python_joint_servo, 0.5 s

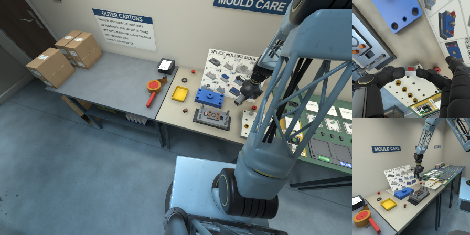R joints -3 26 -19 121 13 33 21, 599 -129 96, 3 -3 -100, 70 -71 4, 22, tips 0 -25 157, 30 94 176, 0 20 160, -30 96 176. Torso joints 504. Base. Camera 8 212 788, 51 7 -86, 14 -99 0
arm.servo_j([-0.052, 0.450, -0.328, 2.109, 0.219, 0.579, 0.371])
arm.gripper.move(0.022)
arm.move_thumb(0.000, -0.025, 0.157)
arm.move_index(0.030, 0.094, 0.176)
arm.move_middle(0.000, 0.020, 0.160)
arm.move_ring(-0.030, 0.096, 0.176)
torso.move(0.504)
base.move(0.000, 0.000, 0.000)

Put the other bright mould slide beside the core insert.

arm.servo_j([-0.109, 0.357, -0.174, 2.346, 0.123, 0.415, 0.110])
arm.gripper.move(0.007)
arm.move_thumb(0.000, -0.017, 0.154)
arm.move_middle(0.000, 0.007, 0.154)
